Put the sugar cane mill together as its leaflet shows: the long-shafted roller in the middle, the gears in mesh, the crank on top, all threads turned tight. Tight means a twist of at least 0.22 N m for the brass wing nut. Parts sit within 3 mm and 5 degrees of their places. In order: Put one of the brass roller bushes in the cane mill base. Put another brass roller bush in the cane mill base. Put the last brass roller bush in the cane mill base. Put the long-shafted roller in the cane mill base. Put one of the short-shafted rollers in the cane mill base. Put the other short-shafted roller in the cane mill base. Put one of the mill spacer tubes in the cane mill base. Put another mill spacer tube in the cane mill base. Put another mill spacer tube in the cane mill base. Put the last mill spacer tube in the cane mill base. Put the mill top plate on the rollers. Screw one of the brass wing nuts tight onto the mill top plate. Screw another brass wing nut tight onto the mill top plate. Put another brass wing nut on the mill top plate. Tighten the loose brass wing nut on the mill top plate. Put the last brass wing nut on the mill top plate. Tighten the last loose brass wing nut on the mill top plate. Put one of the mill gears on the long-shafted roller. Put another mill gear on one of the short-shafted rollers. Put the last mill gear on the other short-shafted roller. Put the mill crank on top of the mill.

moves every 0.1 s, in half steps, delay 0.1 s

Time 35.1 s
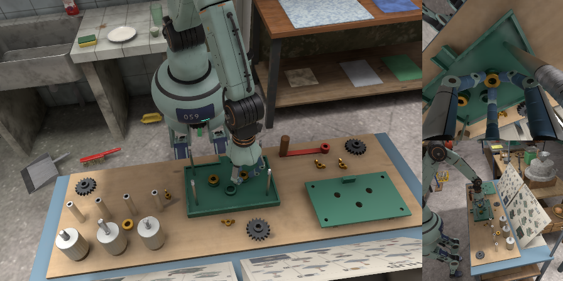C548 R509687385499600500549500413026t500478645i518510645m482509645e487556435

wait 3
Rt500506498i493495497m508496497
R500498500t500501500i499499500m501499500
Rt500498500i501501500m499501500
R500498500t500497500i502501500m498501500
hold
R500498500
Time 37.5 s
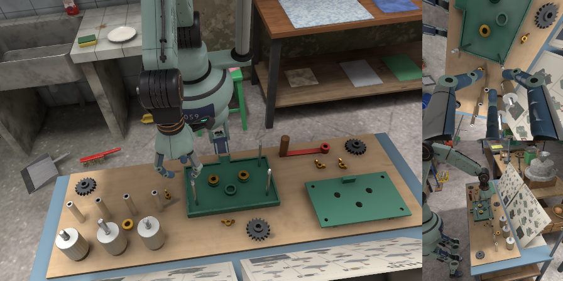C548 R464655366501600500485500401042t500471647i525514646m474515647e466549441

R396524454500544502500
R396526454498544502500
R398528454498544502500
R410530459500538500500
R428532466500530500500
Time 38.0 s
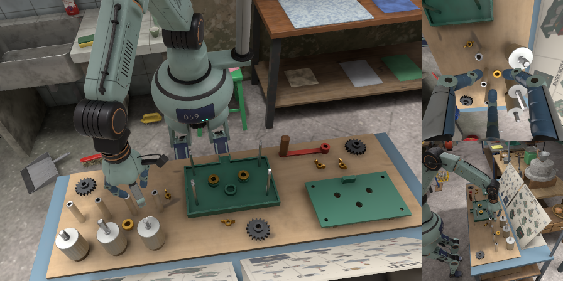C548 R436662354501600501447501415043t500471647i525514646m474515647e455559428

R451528477498522502500
R473520488498512502500
R488510495
hold
hold
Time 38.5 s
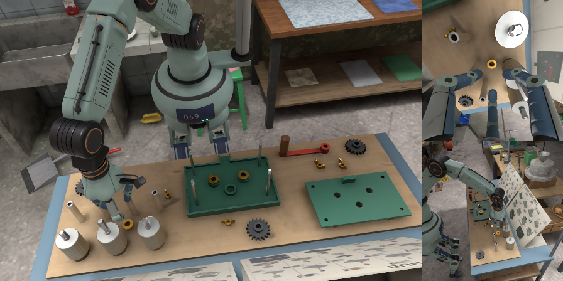C548 R428667350500600500439500421043t500471647i525514646m474515647e451564424

hold
hold
R500510502500502500500
R500522504
R500528502
R500530500
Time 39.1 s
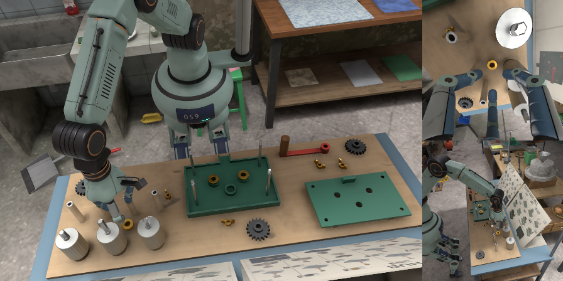C548 R428671351500600500438500422043t500471647i525514646m474515647e451565424

R500532500
R500534500
R500532500
R500532500
R500532500
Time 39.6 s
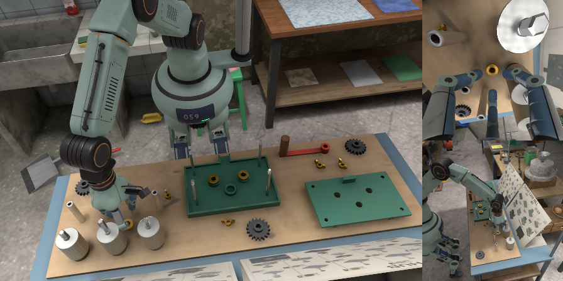C548 R428679351500600500438500422043t500471647i525514646m474515647e450569420

R500532500
R500532500
R500532500
R500532500
R500528500
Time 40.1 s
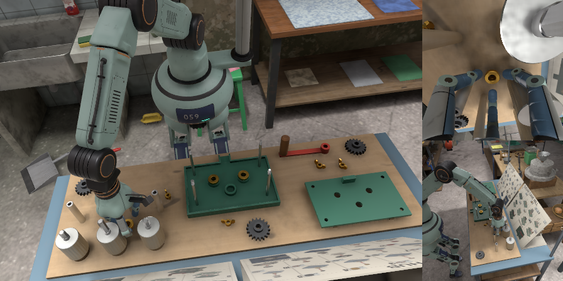C548 R428688351500600500438500422043t500471647i525514646m474515647e449573417

R500516500
hold
hold
Rt500506500i495497500m505497500
Rt500512500i490494500m510494500
Rt500509500i493496500m508495500
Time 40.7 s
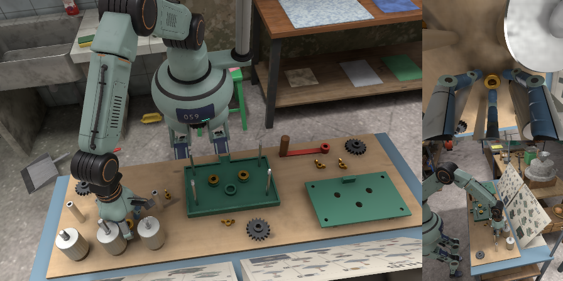C548 R428690351500600500438500422038t500474647i523513647m476514647e449574417

Rt500504499i495497498m506496498
Rt500506496i491495495m510494494
Rt500511495i486492493m515491492
Rt500511495i487493494m514492493
Rt500508496i490495495m510493495
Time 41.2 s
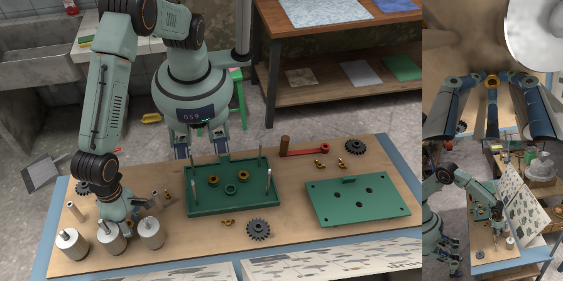C548 R428690351500600500438500422026t500479646i518510646m481511646e449574417

Rt500508497i491496496
hold
hold
R500480500
R500458500
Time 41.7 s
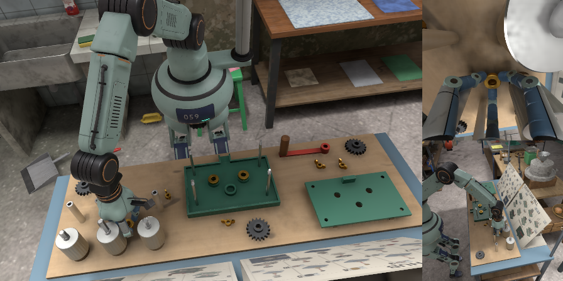C548 R428690351500600500438500422026t500479646i518510646m481511646e449573417

R500432500
R502416502t500509496i491495496
R508414504500498500500t500510496i489494495m512492494
R516422505500496500500t500511495i488493494m514491493
R520444505500496500500t500512494i487492493
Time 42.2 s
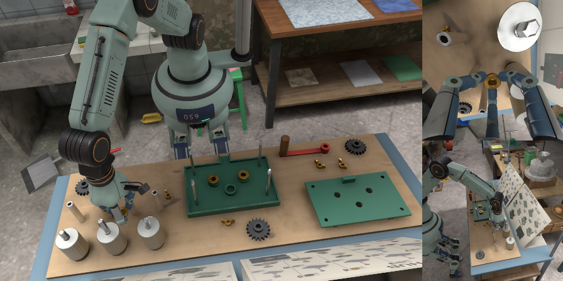C548 R430670351500600499439500421026t500479646i518510646m481511646e452563425

R522464507500496500500
R520482507502496500500
R520486507502496500500
R533480512500494500500
R553470517500488500500
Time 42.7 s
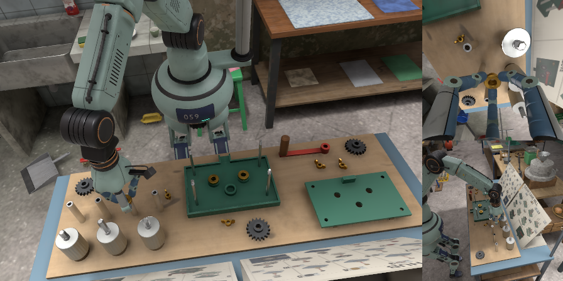C548 R435662353500600500442500418026t500480645i518510645m481511646e456558429

R577468526500484500500
R594470533500480500500
R606476538502478500500
R612482540502476498500
R614488540502476498500
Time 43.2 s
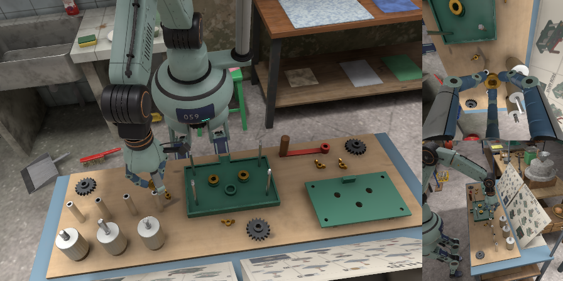C548 R459655361499600500457499410026t500480645i518510645m481511646e466550439

R614494540500476498500
R606516538500478498500
R600540536502480498500
R583568527502482498500
R565588520500486498500
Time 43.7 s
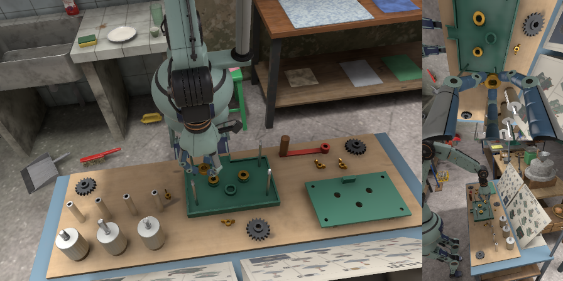C548 R488659371500600500477500403026t500480645i518510645m481511646e476549442

R547592515500490500500
R533578512500494500500t500511495m514490492
R522556509500496498500
R514538507
R508516502498498498500
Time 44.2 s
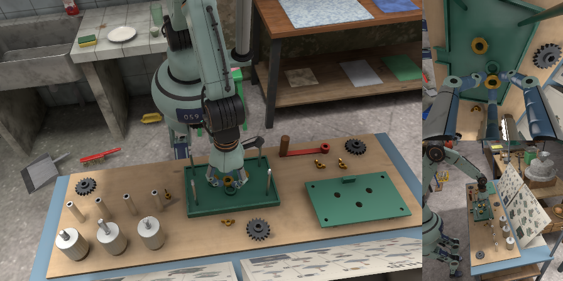C548 R499680375500600500484500401026t500479646i518510645m481511646e481555434

R502504500
hold
hold
hold
hold
hold
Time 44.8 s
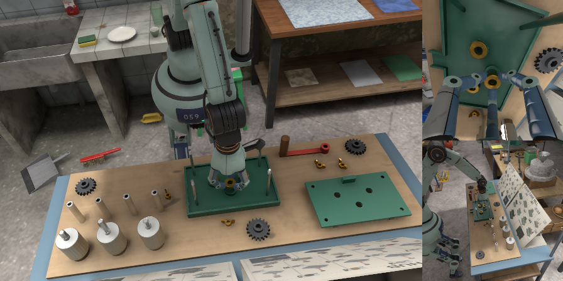C548 R499681375501600500485500401026t500479646i518510645m481511646e481555434

R500502500
R500506500
R500510500
R502510502
R502510500
R500510500
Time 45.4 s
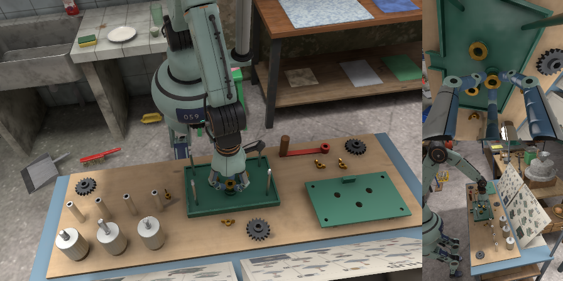C548 R499683375501600500485500401026t500479646i518510645m481511646e482557432

R500510500
R500508500
R500510500
R500510500
R500510500
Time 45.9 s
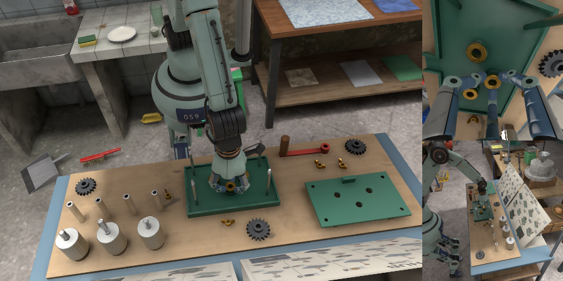C548 R499686375501600500485500401026t500479646i518510645m481511646e482558431

R500510500
hold
R500504500
hold
R500500500
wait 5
R500500500t500510496i488494495m512491494
Rt500505498i495497498m506496498
R500498500t500499500i501500500m499500500
Rt500497500i502501500m498501500
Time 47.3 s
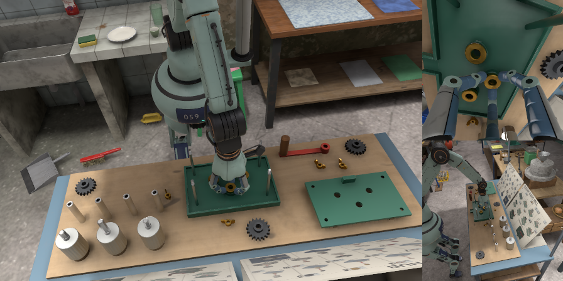C548 R499687375501600500485500401026t500479646i518510646m481511646e482558430

R500498500t500497500i503502500m497502500
R500496500
hold
R500494500t500498500i502501500
R498480500i502502500m499501500
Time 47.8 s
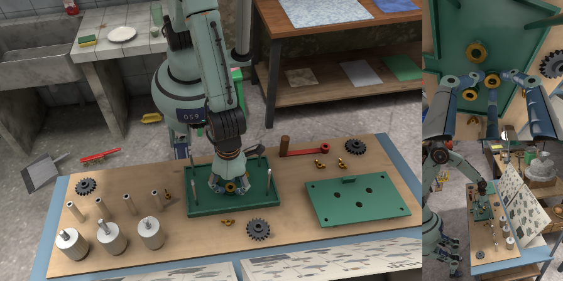C548 R499686375501600500485500401034t500476646i521512646m478513646e482558431

R494462498t500498501i502502501
R484442493t500498501
R475426487500502502500
R463410482500504502500
R449402475502506500500
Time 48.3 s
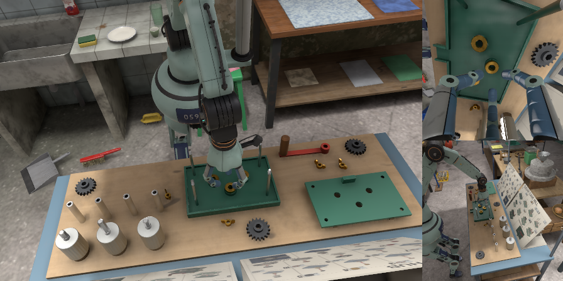C548 R495672373500600499484499401038t500473647i523514647m477513646e478551439

R434410466502506500500
R420430457500506500500t500505500i495497500m503498501
R405452451500508502500
R397474446500510502500t500506500m504498500
R395488444502510502500t500502499i498499499
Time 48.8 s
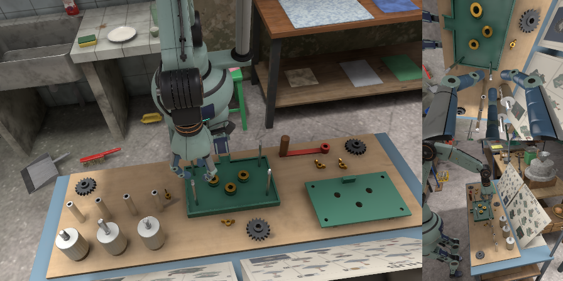C548 R474652363500600500478500403031t500477647i520512647m479512647e469550439

R393494444500510502500t500506498i493496497m508496497
R391496444500510502500t500502499i497498499m503498499
R393494446500508502500t500505498i493496497m506496497
R395496444498508502500t500507497i491495496m508495496
R395498444498510502500t500498502i503502502m498501502
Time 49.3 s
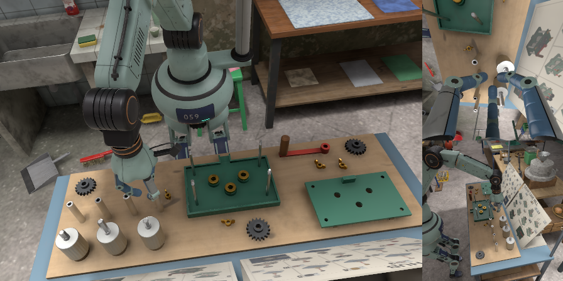C548 R444650347500600501469501405018t500482645i514508644m485508645e457560427

R407502451500508502500t500496502
R422506460500508500500
R447512473m497502501
R473516486498502502500
R490510493
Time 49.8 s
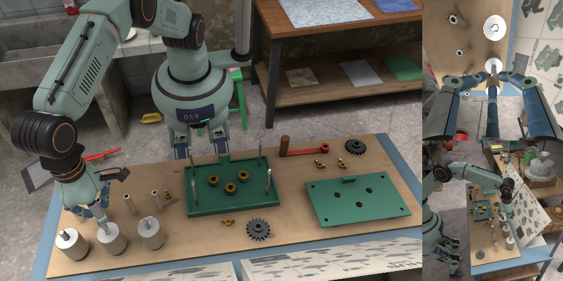C548 R424652337500600501463501407024t500480646i517510647m483510647e448572418

R498504498
hold
hold
hold
R500518500500502500500
R500538500500506500500
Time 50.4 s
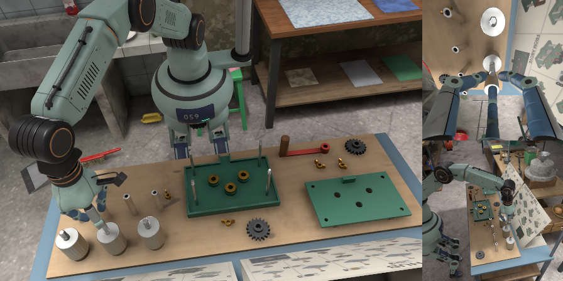C548 R423653336499600500463500407025t500480646i517510647m482510647e448573418

R500542500
R500536500
R500522500
hold
R500500500
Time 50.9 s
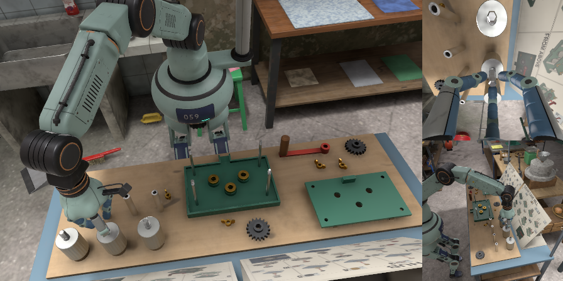C548 R423662336500600500460500408025t500480646i517510647m482510647e448575417

Rt500504501i495497500m504497500
hold
Rt500505500m505497500
Rt500506500i495497500m505497500
Rt500506500i495497500m505497500
Rt500505500i495497500m505497500
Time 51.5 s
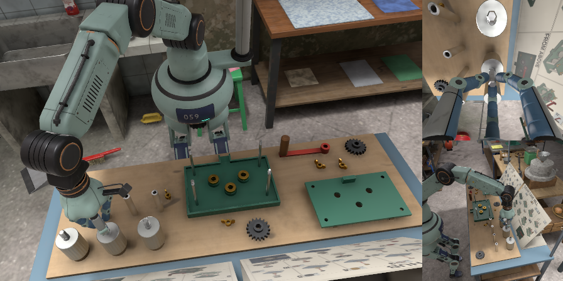C548 R423662336499600500460500408012t500486647i512507647m488507647e448574417

Rt500500499i499499499m503499499
Rt500511494i487492492m512493492
Rt500520489i477486483m522487484
Rt500523487i473485480m525486481
Rt500518490i478487485m520488486
hold
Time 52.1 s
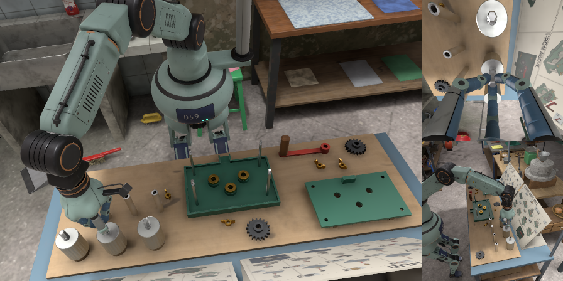C548 R423662336500600500460500408007t500488647i510506647m490506646e448574417

hold
R500482500
R500464500
R506448504t500519489i477486483m522487484
R514438509t500521487i474484480m525486481
R523426513t500523486i472483477m527484478
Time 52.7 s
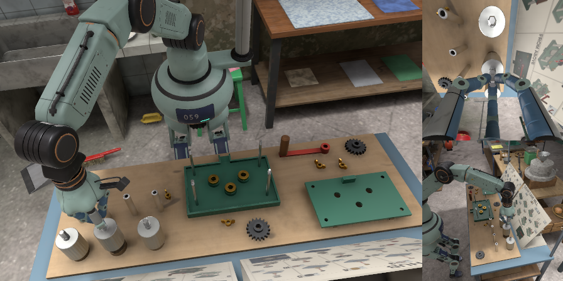C548 R424653337499600500460500408007t500488647i510506647m490506646e449571419

R533420518t500524485i471482476m528484477
R545418525
R556420529
R566430536
R576444540
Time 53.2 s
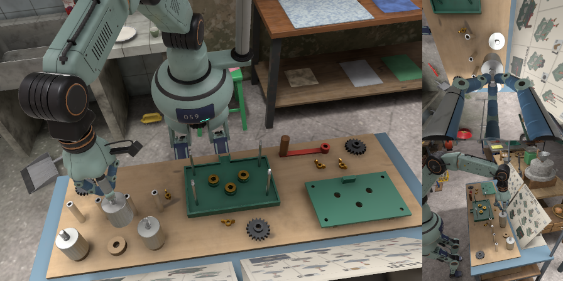C548 R438633344499600500460499408007t500489646i510506647m490506646e456559429

R584460545
R587472547
R589480547502498498500
R591482547
R591482547
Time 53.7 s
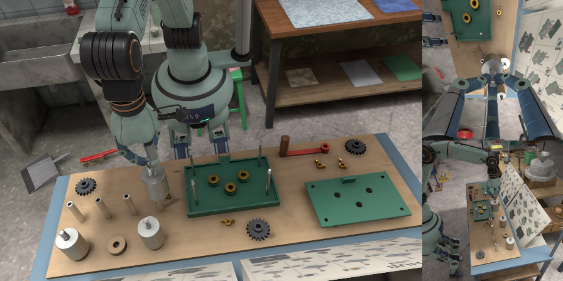C548 R461626356499600500461500408007t500489646i510506647m490506646e466548442

R591484549
R589492549
R587504547
R584526543
R572548538
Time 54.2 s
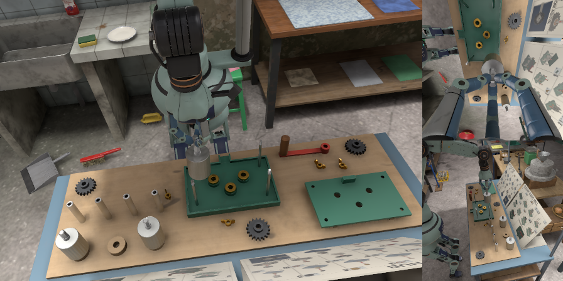C548 R486627368499600500461500408006t500489646i510506647m490506646e472543452

R558566531
R545572523
R533566518
R525552513
R517538511
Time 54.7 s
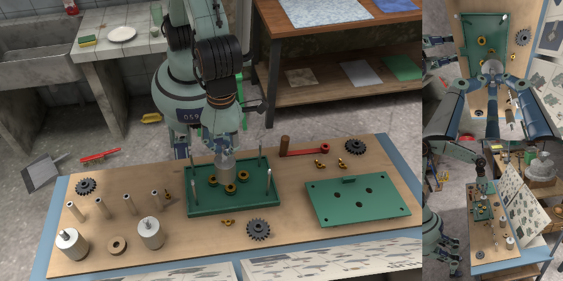C548 R498646375499600500461500408006t500489646i510506647m490506646e476544450

R512524507
R504508502
hold
hold
R500496502
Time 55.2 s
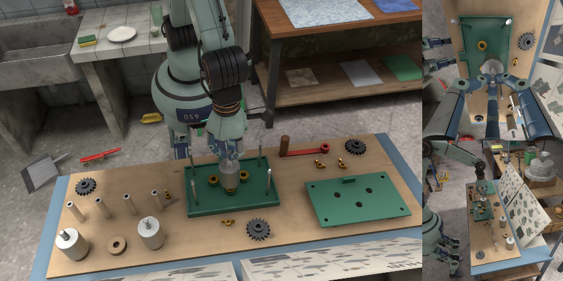C548 R499650375499600500461500408006t500489646i510506647m490506646e477545449

hold
hold
hold
R500496500
R500502500
R500506498
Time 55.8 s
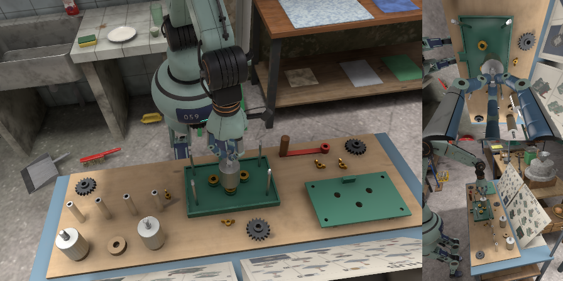C548 R499650375500600500461500408006t500489646i510506647m490506646e477545448

R500506498
R500504500
R500506502
R500506502
R500506500i471481475m527483477
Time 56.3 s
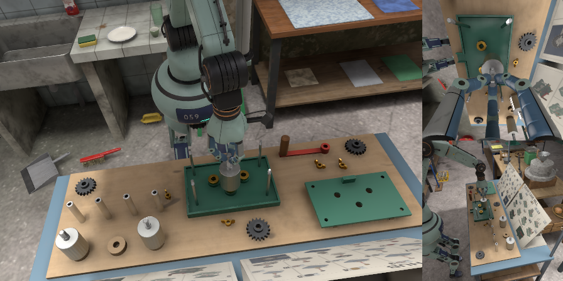C548 R499653375499600500461500408006t500489646i510506647m490506646e478546447

R500506500
R500506500
R500504500
R500504500
R500506502
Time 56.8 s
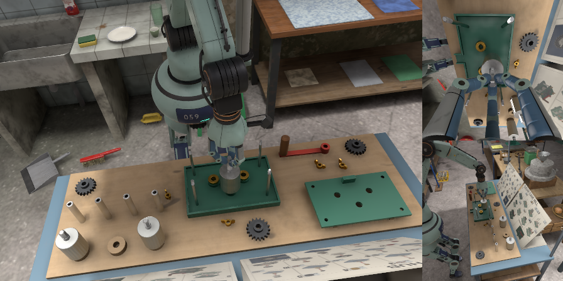C548 R499656375500600500461500408006t500488647i509506647m490505646e478547446

R500506502
R500504500
hold
R500496500
hold
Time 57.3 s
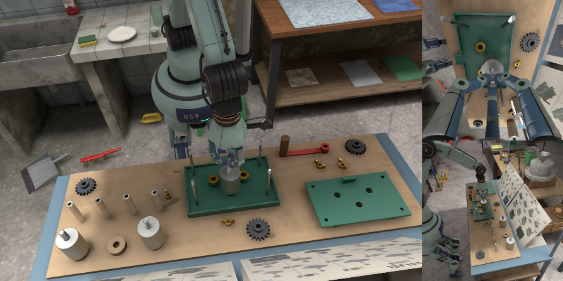C548 R499657375500600500461500408006t500488647i509506647m490505646e478547445

R500496500
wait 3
Rt500519488i476484481m523486483
R500498500t500508496i490494494m509494495
Rt500499500i501500500m499500500
R500496500t500497500i502502500m498502500
R500496500t500496500i504502500m496502500
Rt500495499i505503499m496503499
R500498502t500497500m496503500
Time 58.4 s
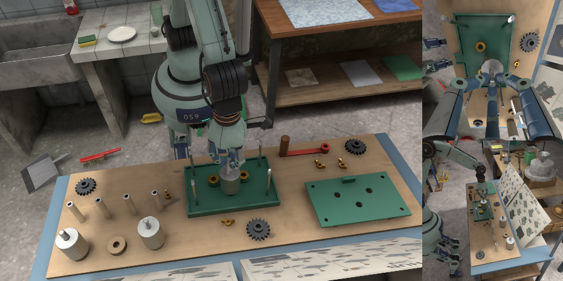C548 R499657375500600500461500408014t500484647i512508647m487507647e478547445

R500494500i503501500m498502500
R500478500i501500500
R498464500
R494466498
R488478493
